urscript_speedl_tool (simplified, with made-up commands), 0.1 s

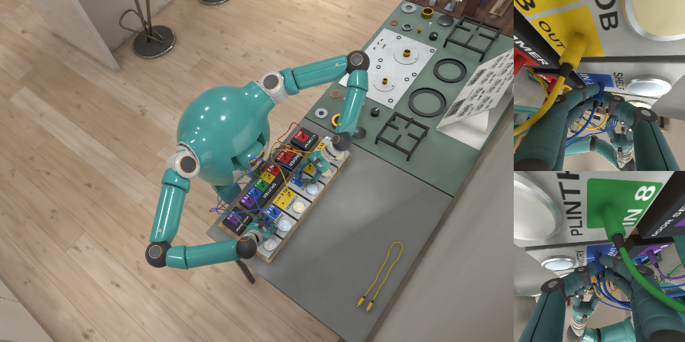R -149 1418 551, 24 70 67, -87 -16 47, 2, tips 0 -10 144, 12 8 146, -12 10 146. L -8 1419 727, -68 69 -26, 53 21 -82, 2, tips 0 10 144, 12 -8 146, -12 -11 147. Base. Camera 1475, -12 87 48, 99 13 0

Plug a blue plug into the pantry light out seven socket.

right: speedl(in_tool([0.019, -0.008, 0.025, 0.00, 0.00, 0.00]), a=5)
right: rq_move(255)
right: set_thumb([0.000, 0.000, 0.000])
right: set_index([0.000, 0.000, 0.000])
right: set_middle([0.000, 0.000, 0.000])
left: speedl(in_tool([0.019, 0.004, 0.020, 0.00, 0.00, 0.00]), a=5)
left: rq_move(255)
left: set_thumb([0.000, 0.000, 0.000])
left: set_index([0.000, 0.000, 0.000])
left: set_middle([0.000, 0.000, 0.000])
set_base([0.000, 0.000, 0.00])
